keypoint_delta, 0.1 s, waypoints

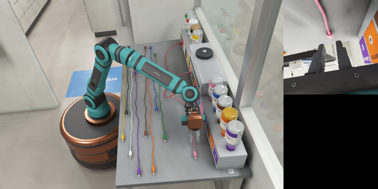R 145 974 699, -2 68 -73, 100 0 -2, 22. Camera 1031, -8 68 73, 99 11 0

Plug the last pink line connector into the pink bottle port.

R498516475502501500502501501
